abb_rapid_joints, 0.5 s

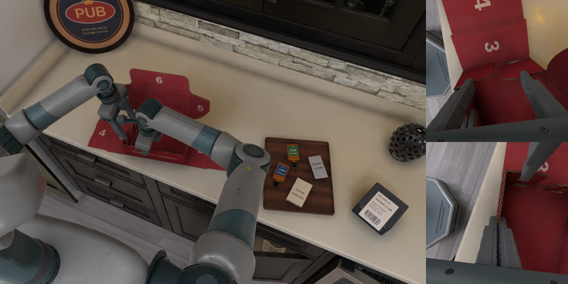R joints 61 6 -84 83 65 -76 -19, 553 132 57, -1 24 -97, 100 7 1, 2. L joints 45 34 -49 92 59 -96 133, 621 219 86, 2 -14 -99, 100 1 2, 79. Torso joints 936. Base. Camera 14 -276 1151, 50 14 -85, 26 -96 -1
T_ROB_R: MoveAbsJ [60.8,5.6,-84.1,82.7,64.8,-75.5,-18.6], vmax, fine, tool0;
T_ROB_R: g_MoveTo 2.4;
T_ROB_L: MoveAbsJ [45.3,33.5,-48.6,92.3,58.9,-95.6,132.7], vmax, fine, tool0;
T_ROB_L: g_MoveTo 78.5;
Set_torso [936.2];
Set_base [0.0,0.0,0.0];

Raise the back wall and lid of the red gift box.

T_ROB_R: MoveAbsJ [60.6,5.6,-84.1,82.4,65.2,-75.5,-18.9], vmax, fine, tool0;
T_ROB_R: g_MoveTo 22.3;
T_ROB_L: MoveAbsJ [44.5,33.6,-48.6,92.0,59.3,-95.3,132.5], vmax, fine, tool0;
T_ROB_L: g_MoveTo 72.5;
Set_torso [934.8];
Set_base [0.1,0.0,0.0];
